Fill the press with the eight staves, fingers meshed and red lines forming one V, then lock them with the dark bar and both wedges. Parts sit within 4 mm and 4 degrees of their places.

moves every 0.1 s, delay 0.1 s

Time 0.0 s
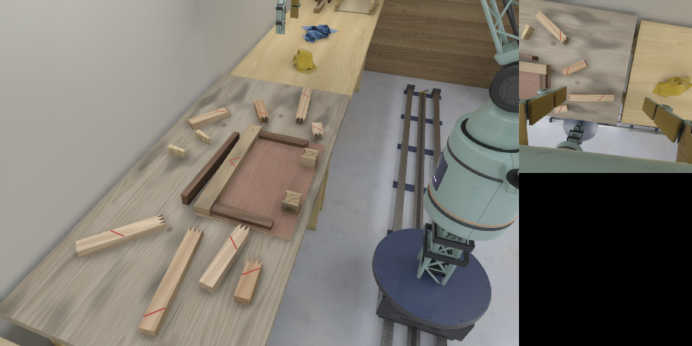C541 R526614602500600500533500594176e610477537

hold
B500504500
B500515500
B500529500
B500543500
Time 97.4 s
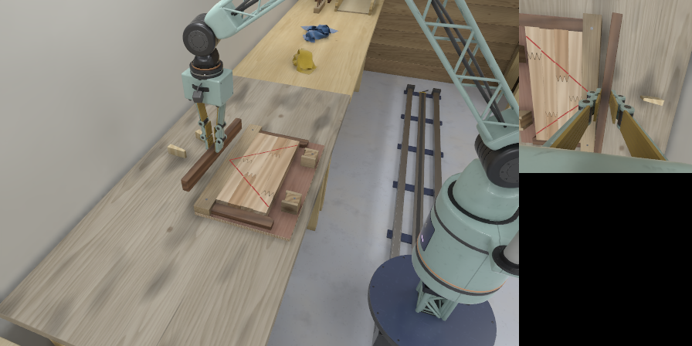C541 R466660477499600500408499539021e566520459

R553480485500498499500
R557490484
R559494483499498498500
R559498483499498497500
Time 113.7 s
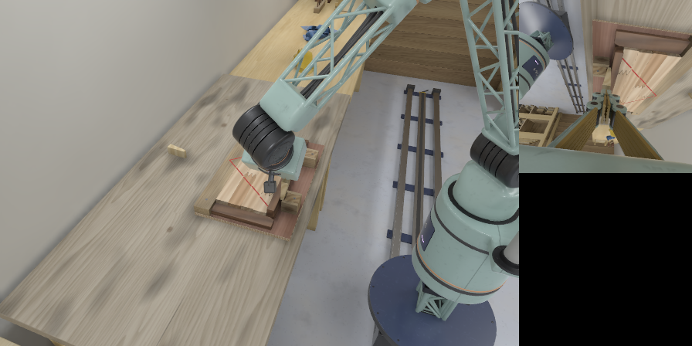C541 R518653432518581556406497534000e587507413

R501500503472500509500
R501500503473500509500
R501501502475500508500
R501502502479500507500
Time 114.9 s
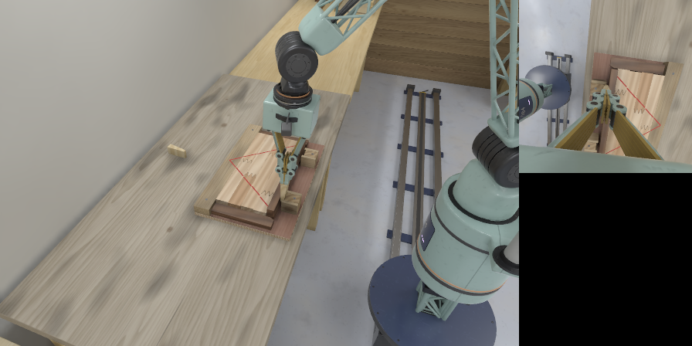C541 R518658434499600500406499534000e606494438

R501521500
R502519500
R502516500
hold
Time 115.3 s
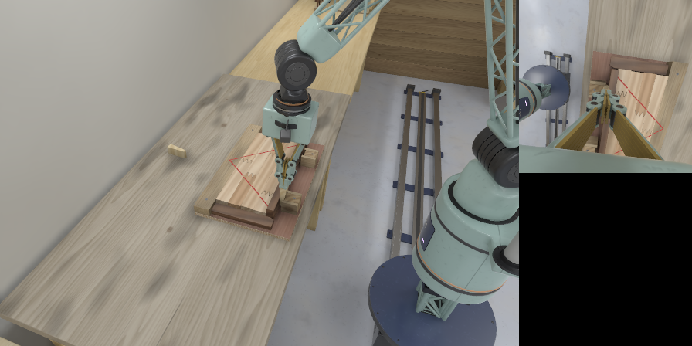C541 R518663434498600500406498534000e603495437

hold
hold
R502512500
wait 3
R502504500
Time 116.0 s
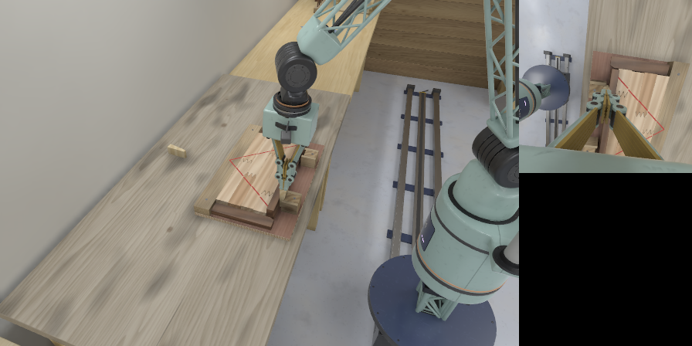C541 R518663434498600500406498534000e603496437

R502496500
R502484500
R501474500499501499540
R498479501499502499540
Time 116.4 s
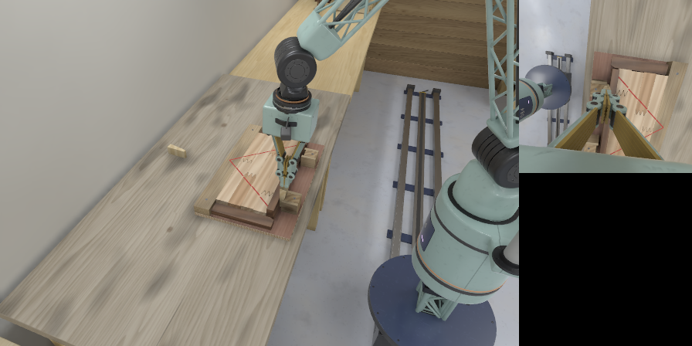C541 R518659434499600500406499534000e605495438

R494491504500503499540
R484499511500508499540
R475500519500514500535
R462503528500520500500
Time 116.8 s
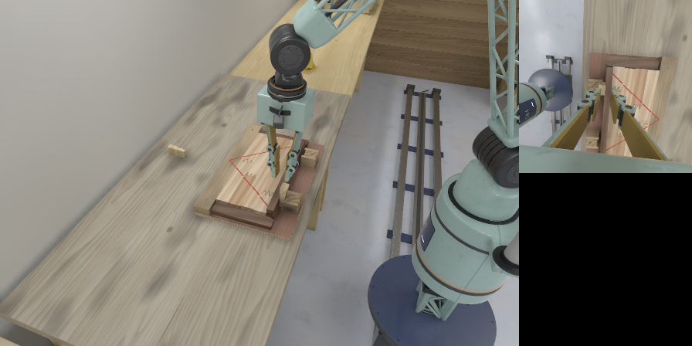C541 R514655437500600500409500542032e606494439

R454504533501525500500
R448505538501528500500
R448505538501528501500
R448505539501528501500
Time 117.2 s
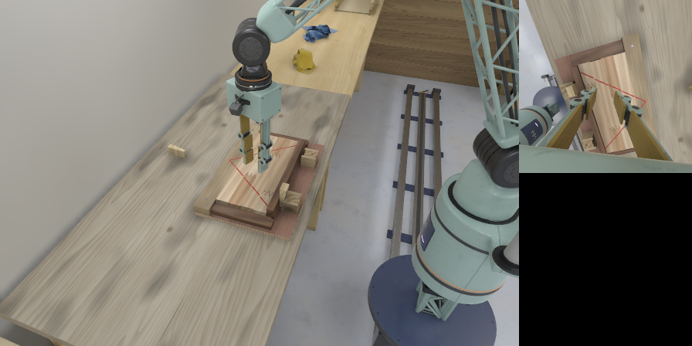C541 R494656451502600499431502572046e591501445

R447506539501528502500
R447506539502529502500
R447505539502529502500
R446506538502528502500
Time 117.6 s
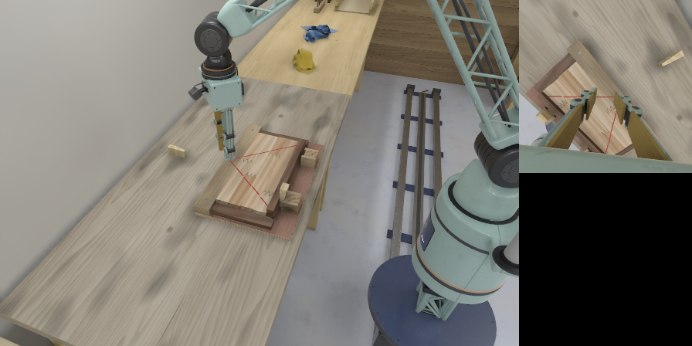C541 R472658467502600499466502594046e574513453

R447506539502528502500
R447505539502529502500
R446506539502529502500
R447509538502528503500
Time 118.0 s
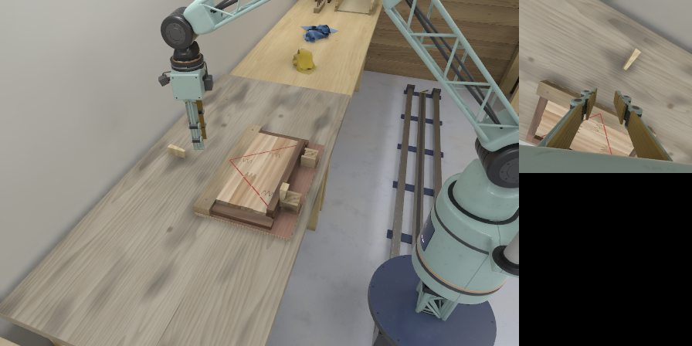C541 R450660482503600499507501600046e557528462

R449513536502527503500
R459517530502522503500
R469522521501516502500
R484522510501508502500
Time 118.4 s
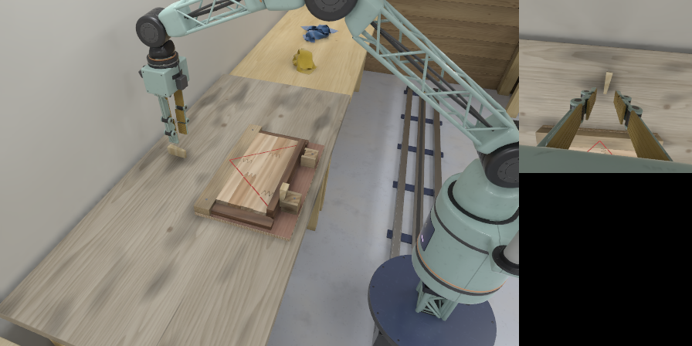C541 R431665496502600499542500591046e541548470

R493518504
R500509500
R500503500501500502500
hold
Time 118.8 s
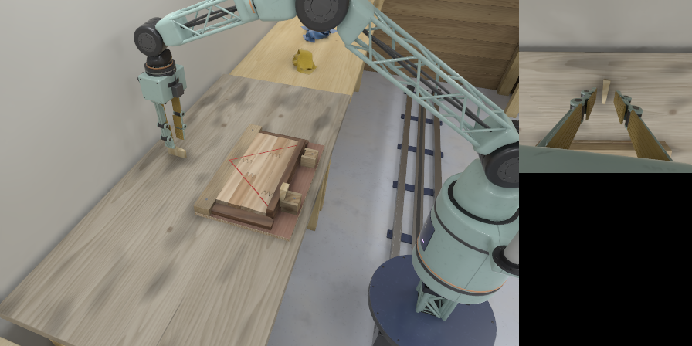C541 R428672498501600499546500589046e537555472

hold
hold
R500505499
R500511499
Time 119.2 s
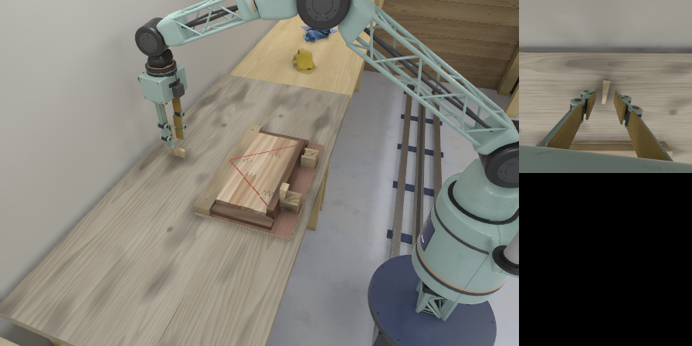C541 R428672498500600500546500589046e538554472

R500519500
R500523500
R499521500
R500515500
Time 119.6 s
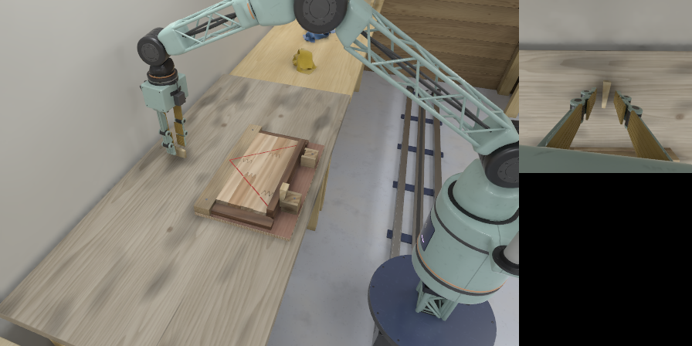C541 R428678498500600500546500589046e536556472

R500506500
hold
hold
R500500500500500500460
R500500500500500500460
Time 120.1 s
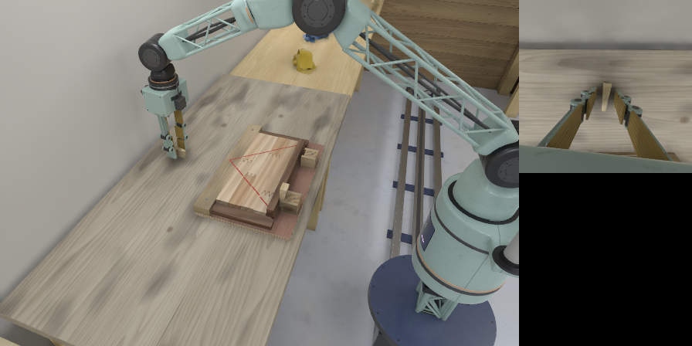C541 R428682498500600500546500589046e535557472

R500501500500500500460
R500500500500500500462
hold
hold
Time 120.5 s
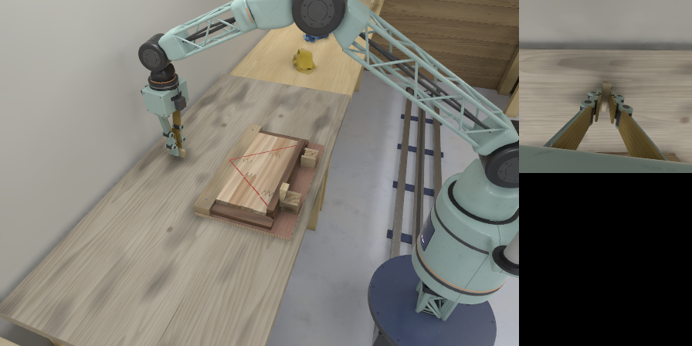C541 R428682498500600500546500589016e535557472

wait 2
R501495500500501500500
R503490501500504500500
R509488502500512500500
R515490504500522500500
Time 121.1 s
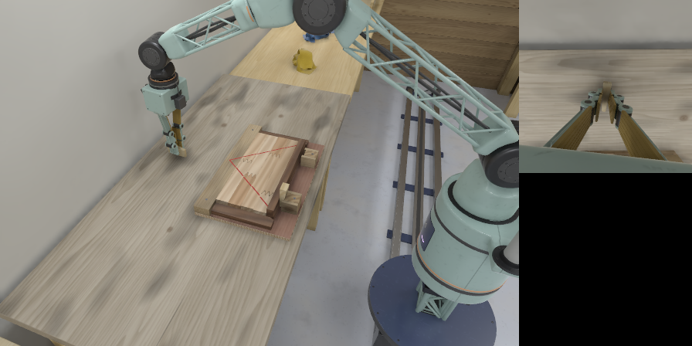C541 R428680498500600500548500588016e536556472

R522493507500532500500
R527494509500539500500
R529498509500542499500
R530499508499542499500
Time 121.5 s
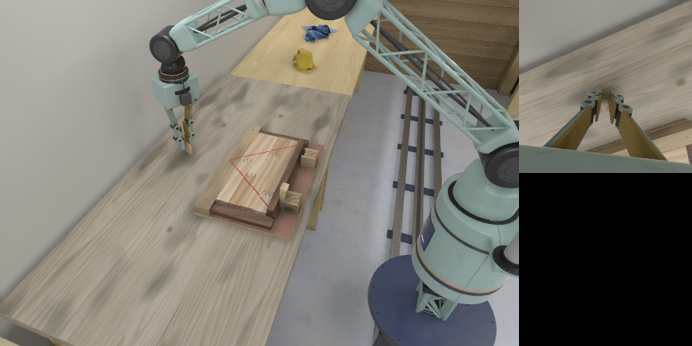C541 R437677501499600500581501559016e543547473

R530501508500543499500
R530502509500543499500
R526505508500538499500
R522508506499532498500
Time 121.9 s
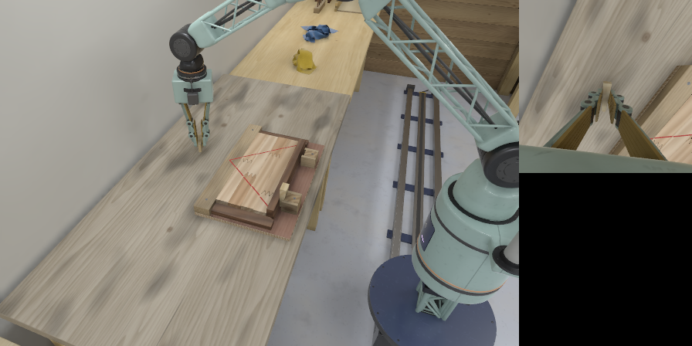C541 R449678504499600500600501500016e551538475

R515510504499522499500
R507511502500511499530
R502509501
hold
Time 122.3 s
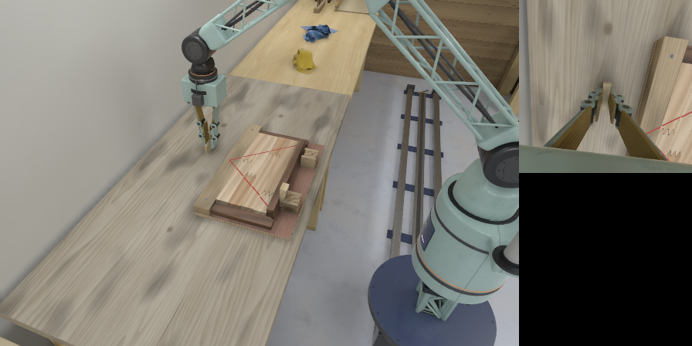C541 R456682506499600499594500467016e553536477

R500501500
hold
hold
hold
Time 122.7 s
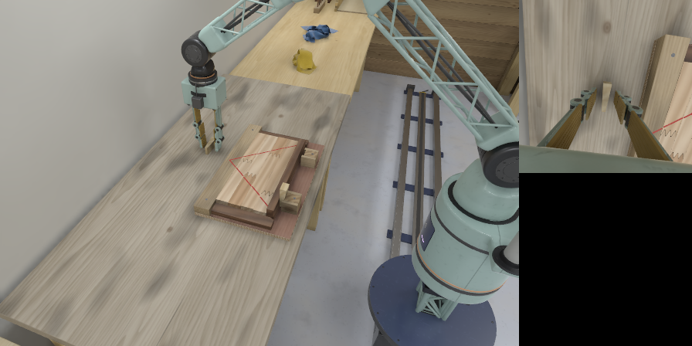C541 R456683506500600500594500467046e552537477

hold
R500499501497500501500
R501499502494500502500
R502498505489500504500
R503498506483500506500
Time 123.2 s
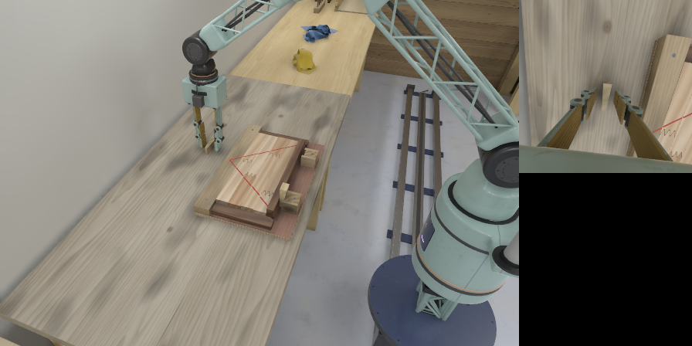C541 R456683507499600496594500467046e553537479

R503497509478500508500
R503498510475500509500
R503499510474500510500
R503500510474500510500
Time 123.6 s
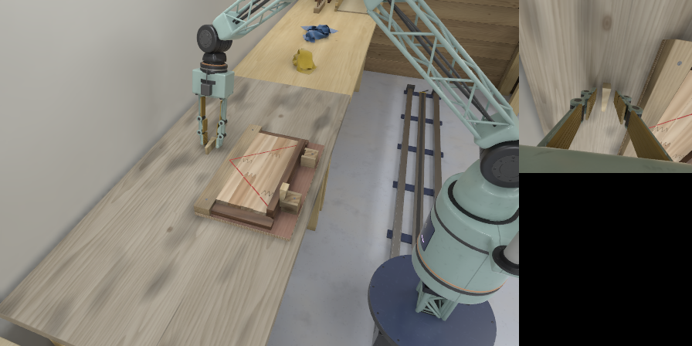C541 R457682509491596474594500467046e557539493

R503501509475500510500
R503502508478500508500
R502502506484501506500
R501501503489501504500
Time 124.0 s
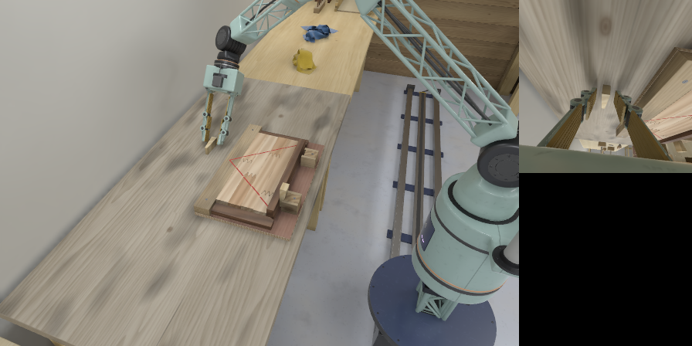C541 R458682513480578441594500467046e558548511

R501500501494500502500
R500502501497500501460
R500501499499500501460
R500501500499500500460
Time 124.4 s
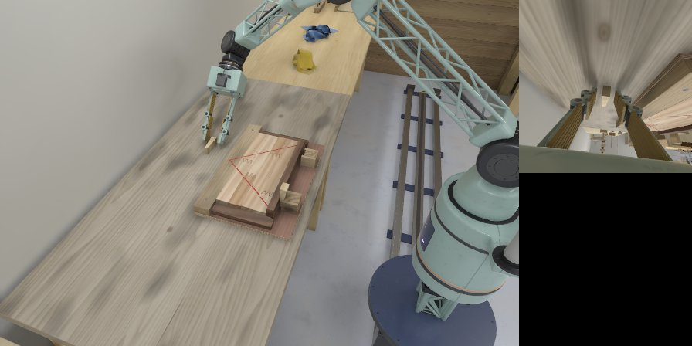C541 R459682514477571434594500467046e558553516

hold
R500500500500500500466
hold
R500500500
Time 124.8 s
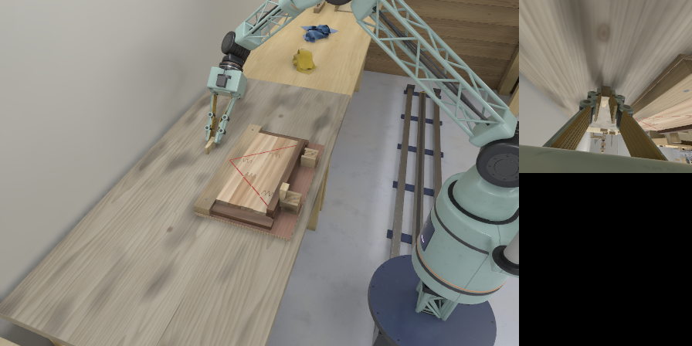C541 R459682514477571433594500467019e558553517

hold
hold
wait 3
R500494500
R500486500
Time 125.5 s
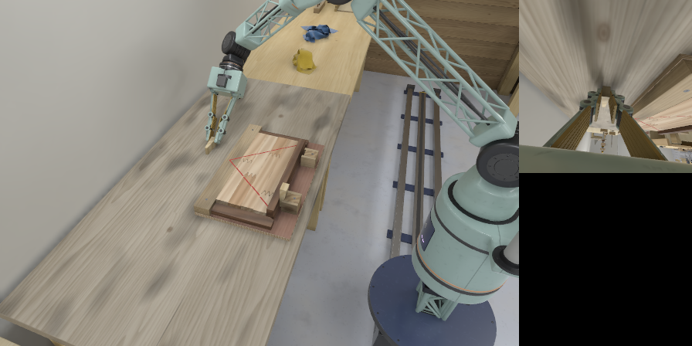C541 R459682514476571433594500467018e558553517

R502473499501500500500
R506464498503500499500
R517463493508499497500
R528467489513499495500
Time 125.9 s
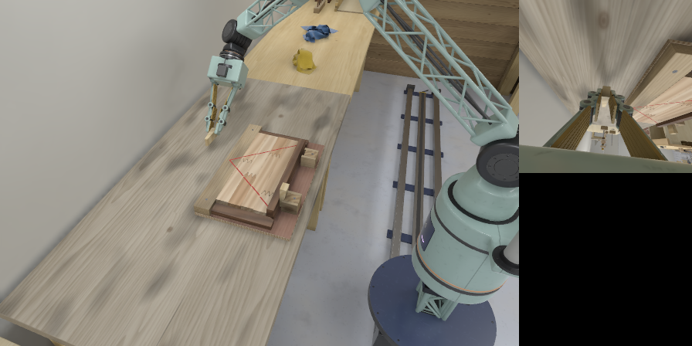C541 R460670514476573436594501466018e562547514

R536475485517500494500
R541483484519500493500
R544489482521499492500
R547491482522499491500
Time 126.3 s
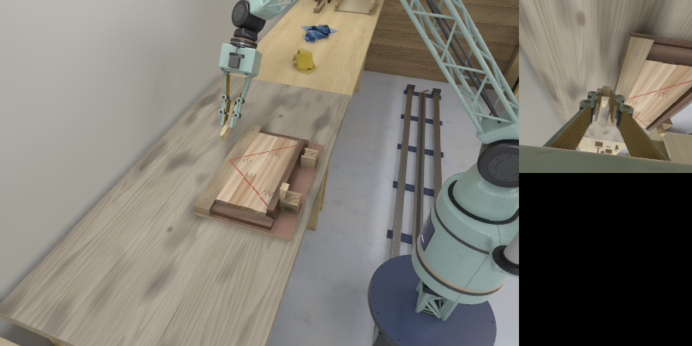C541 R476661508480587454594503465018e575525498

R549491481523499490500
R552491479525500489500
R553491479525500489500
R552490479525500490500
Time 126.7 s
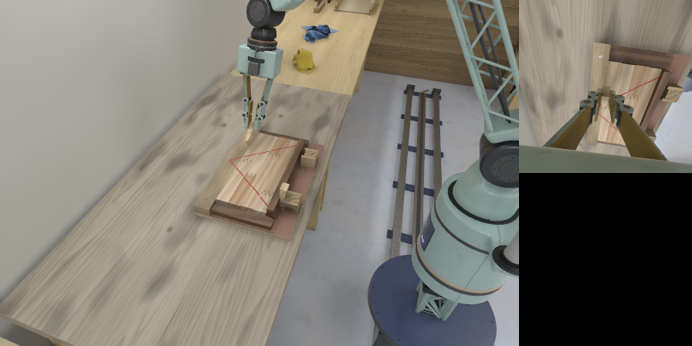C541 R497658500489598485594505466018e591506477

R552491480525501490500
R551491479524501490500
R550491480523501490500
R547493482522502490500
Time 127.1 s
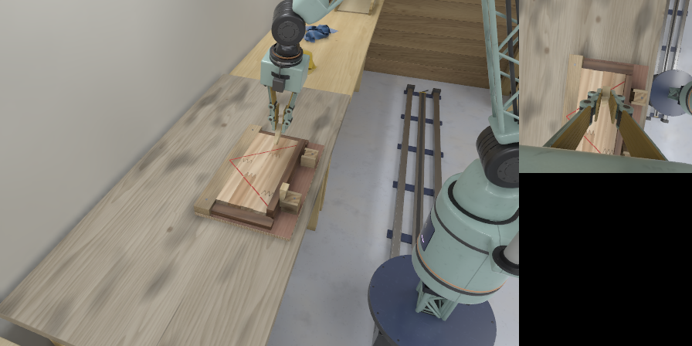C541 R519654492499598520594508467018e606495457

R542496484520502491500
R533500487516502492500
R524503491511502494500
R513508495506502496500
